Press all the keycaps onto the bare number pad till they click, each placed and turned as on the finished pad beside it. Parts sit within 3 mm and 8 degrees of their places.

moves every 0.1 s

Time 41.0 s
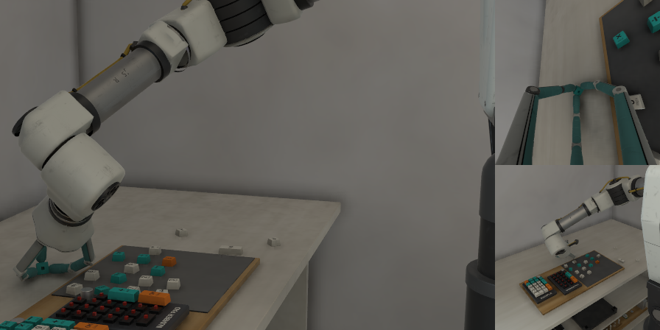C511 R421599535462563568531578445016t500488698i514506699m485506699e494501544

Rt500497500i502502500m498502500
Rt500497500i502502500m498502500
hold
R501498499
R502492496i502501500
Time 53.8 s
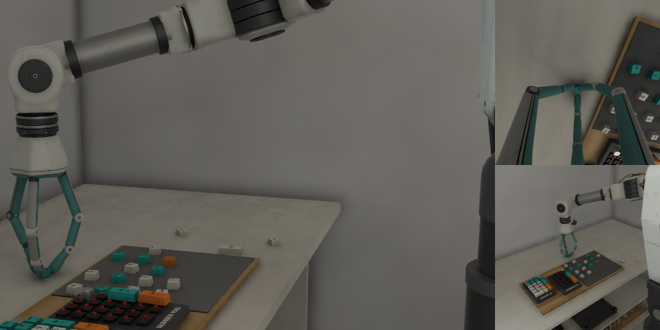C511 R422599533500600500587500451014t500486699i510506699m487507700e502501563

hold
R501482499
R502468498500498500500
R506467491500487501500
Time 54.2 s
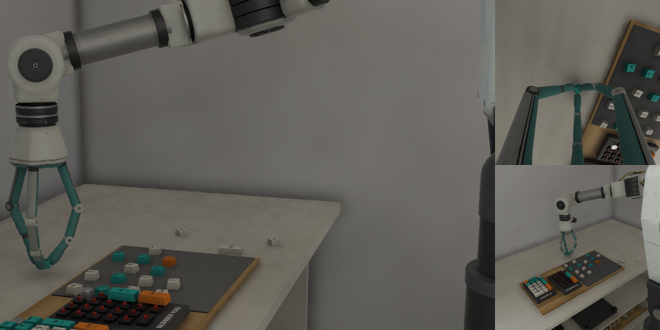C511 R422593533500600500588500452014t500486699i510506699m487507700e503499564

R513478483501473502500
R520490475501459503500
R524495469502450504500
R526496466502446504500
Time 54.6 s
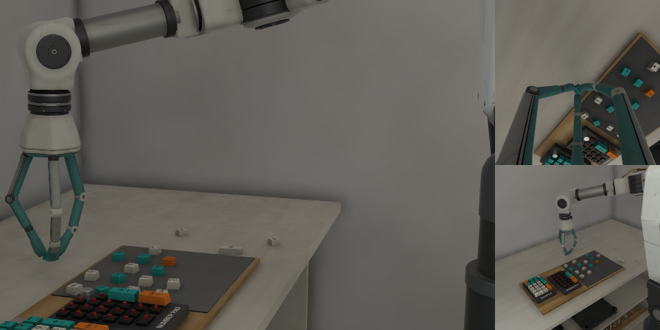C511 R427590525496600501600504494014t500486699i510506699m487507700e505496568

R527495465503444504500e506493510
R527491464504444504500
R528488465505443504500t500505499i495497499m506495498
R528490464505443504500i494496498m507495497
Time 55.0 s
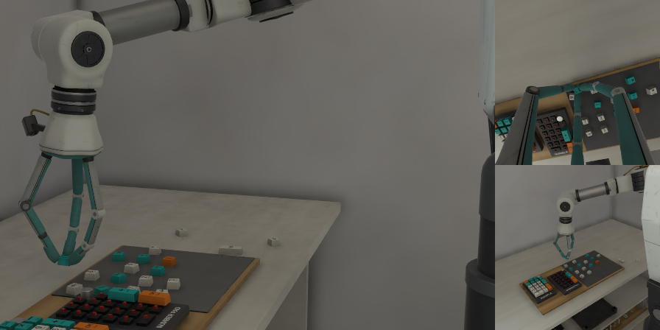C511 R435587514490600501584508554014t500486699i510506700m487507700e506493571

R528493465506443504500
R527496465507444504500
R527498465508444504500t500506498
R527499464509444504500
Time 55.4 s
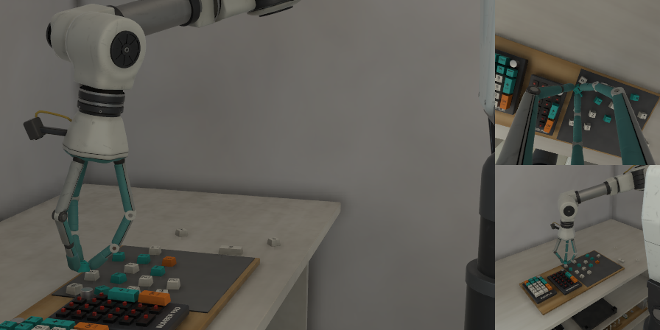C511 R443586504485599501536505593013t500486699i510506699m488507699e506491572

R527499465509445504500
R524501469508452503500t500505499i495497498m505495498
R520503475507461502500i494497498m506495498e493493493
R513503484505475502500t500504499i496498498m505495498
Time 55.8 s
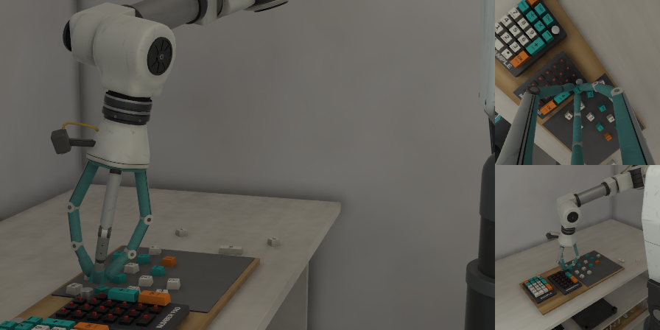C511 R450587494481598501485496599014t500486700i510506699m487507699e504489569

Rm505496498
hold
hold
hold
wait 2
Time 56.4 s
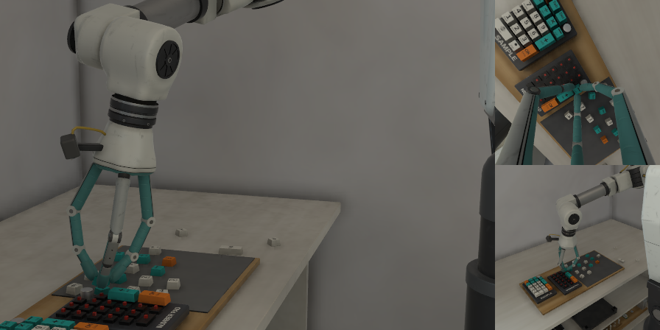C511 R451587493480598501478495597014t500486700i510506699m487507699e503488568

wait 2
R501504498502497501500
R502508498503496502500
R502509497503496502500
R502508498502498502500
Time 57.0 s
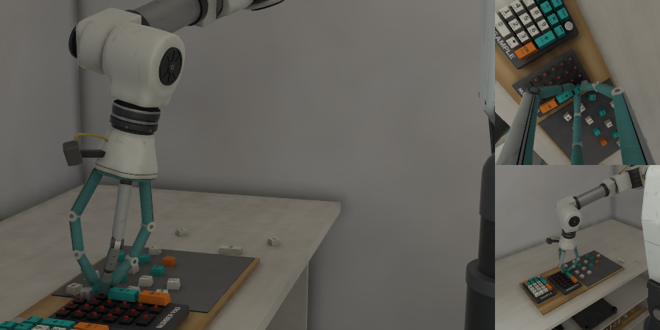C511 R452589493478598502475492596014t500486700i510506699m487507699e502489567

R501504499501499503500t500505498i497497499
R501502499501499505500t500504499i498498500m504497499
Rt500501500i499499500m501499500
R501500499501500503500t500499500i500500499m499500500
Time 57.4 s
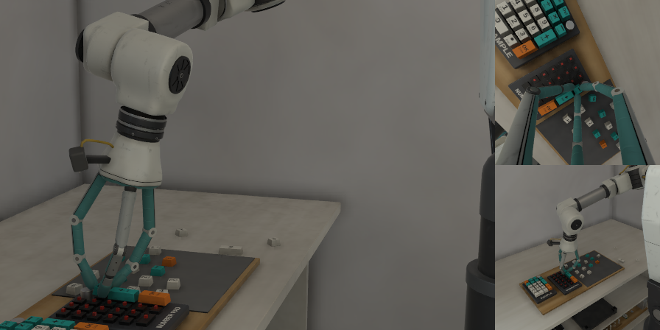C511 R452590493475597503474490596015t500486700i511506700m487508700e502489567

R500500499t500498500i501500499m499500500
Rt500498500i501501500m498500500
Rt500497500i502501500m498501500
Rt500497500i503502500m496502500
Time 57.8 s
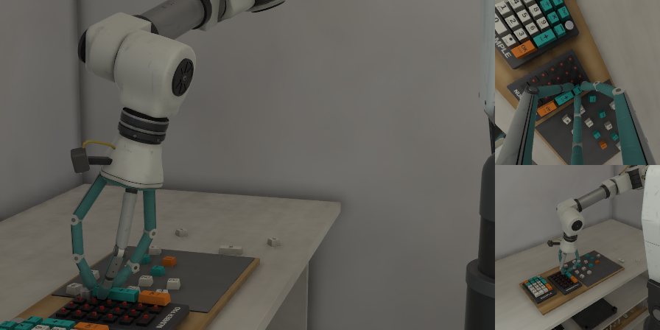C511 R451591493474596504475489596019t500484700i512507699m485508700e502489567

Rt500497500i503502500m498501500
Ri503502500
Rm501500500
hold
hold
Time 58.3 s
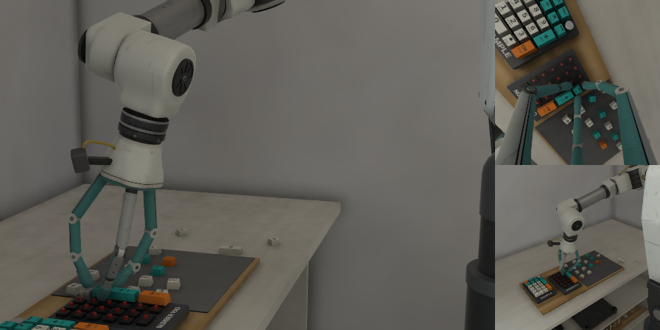C511 R451591493474596504475489596025t500481700i516509699m484509700e502489567

R501492499
R500486499500500499500t500503500i498499500m503498500
R499486500499500493500t500505500i496498500m505497500
R497491501498500485500t500505500
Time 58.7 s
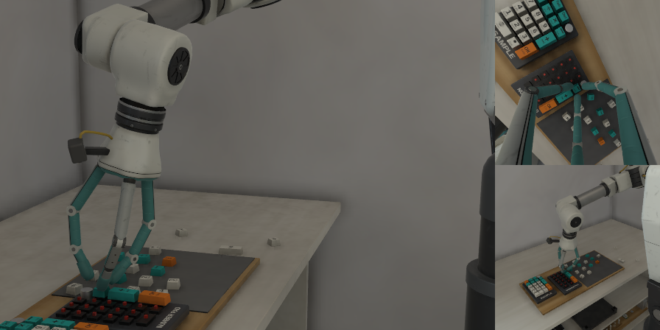C511 R451587493477597503474491596018t500484700i514508699m487507700e502488568

R495497501497500479500t500505500i496498500m505497500
R494499500497500478500t500505500i497498500m505497500
R497500498497500484500t500505500i497498500m505497500
R499501498t500505500i497498500m505497500
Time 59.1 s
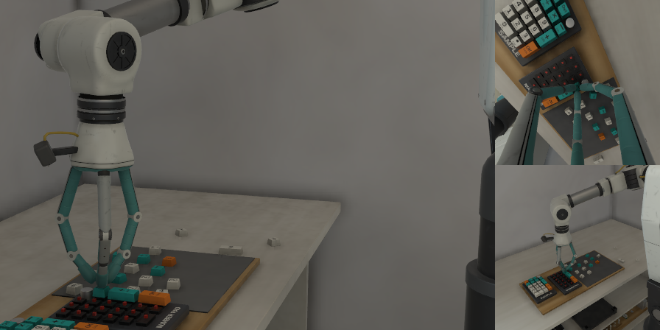C511 R451588493498600500473499596006t500491700i510506699m493504700e500489564

R501504499t500505500i497498500m505497500
R501507499500500499500t500505500i497498500m504498500
R501512499t500505500i496498501m503498500
R500516499i496498500
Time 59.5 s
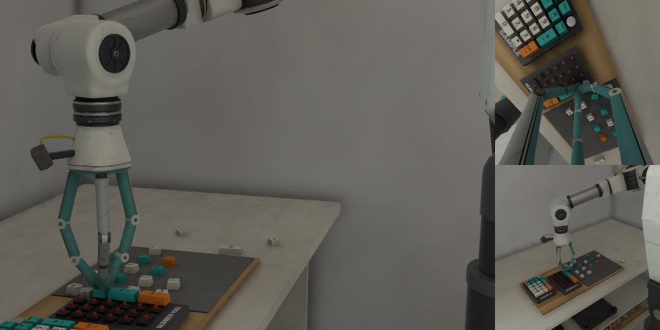C511 R451589493500600500473500596000t500495700i507504700m495504700e500490563

R500517500i496497500
Rt500505498i495497498m505495498
Rt500510496i489493495m512492495
Rt500515494i483489492m518488492
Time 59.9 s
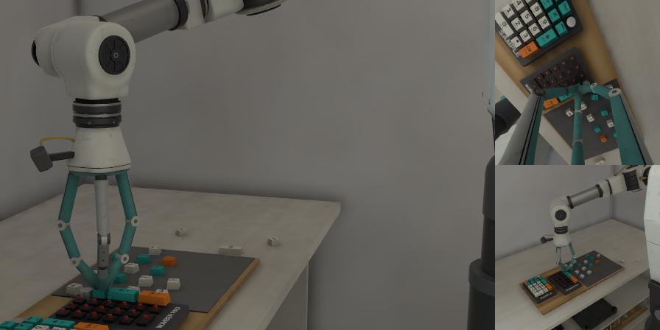C511 R451589493500600499473501596000t500496699i505504699m496504699e499491563

Ri483489492m519488492
hold
R501508501
R501496502
R503490510501502500500t500511496i486491494m515490494
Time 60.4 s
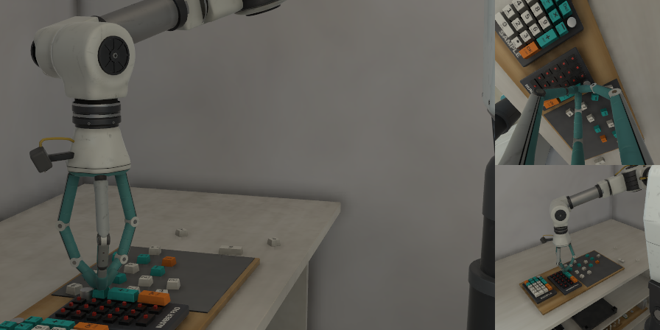C511 R451589493500600499473501596000t500497699i505503698m497504699e499491562

R506490526501505500500t500500498i496497497m504496497
R509492542500508501500t500489500i507504500m491503500
R511495556500511501500t500485501i511507501m487506501
R512501565500512500500
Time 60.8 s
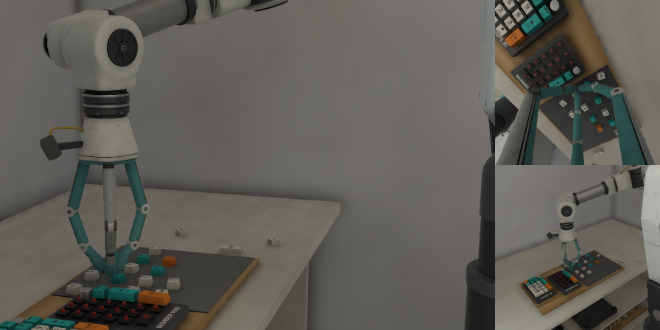C511 R453587504500600500480500598011t500487699i510506698m490506699e505489571

R512506568500513500500m493504501
R513510569500513500500
R513509569500514500500i501500500e539497536
R513507569500514500500
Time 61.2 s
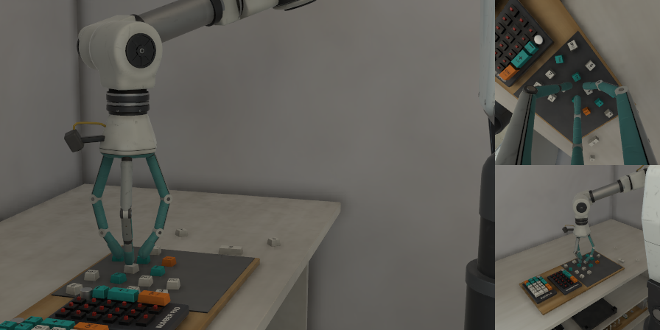C511 R456590526500600499495501600025t500481700i516510699m483510700e517488585

R513504569501514500500
R512503564501512500500
R511504555501510500500
R508505539500507499500
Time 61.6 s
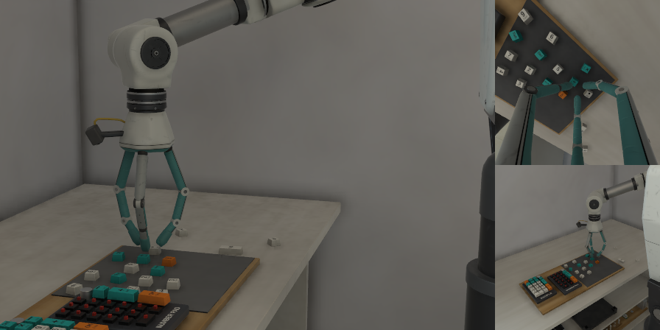C511 R460591547500600500509500600025t500481700i517510699m483510700e529487594

R505503522
R502501509500502500500
hold
hold
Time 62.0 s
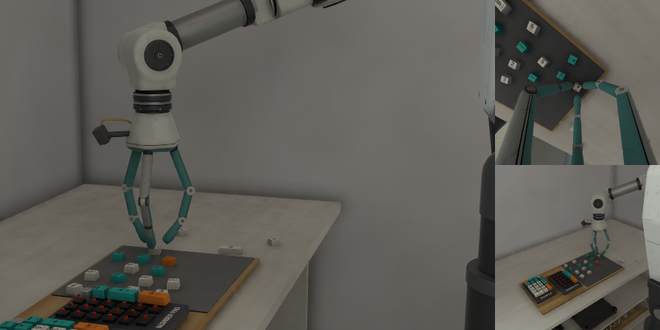C511 R461593553500600499512501599025t500481700i517510699m483510700e532487596

hold
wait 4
R501503498
R501507498501500500500
R501509498
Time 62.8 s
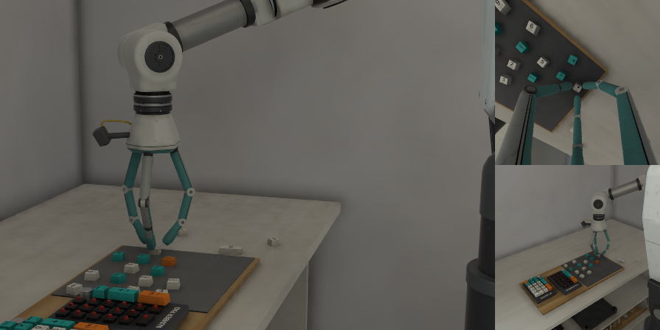C511 R461593553500600500512500599025t500481700i517510699m483510700e532487595

R501507498
hold
hold
hold
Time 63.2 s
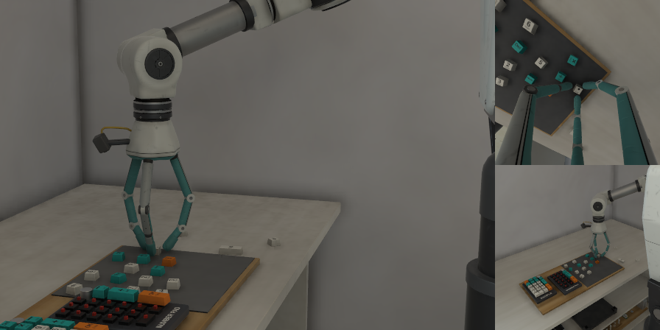C511 R461596553500600500512500599025t500481700i517510699m483510700e531488595

Rt500506500i496498500m505497500
R501499499
Ri496498500m505497500
Rt500502499m503499499
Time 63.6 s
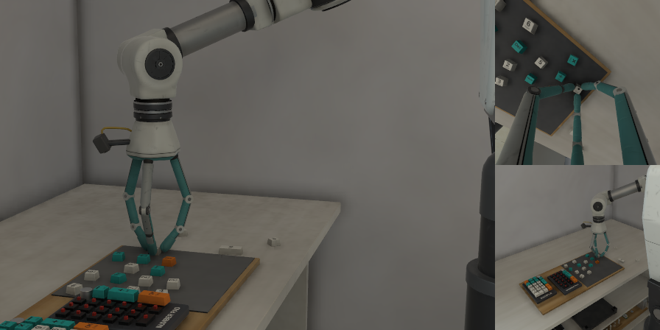C511 R461596553500600500512500599016t500487700i514508700m487507700e532488595

Rt500505498i493496498m507496497
Rt500501500i497498500m502499500
Rt500502500i496498499m505498499
Rt500505498i493497497m508497497
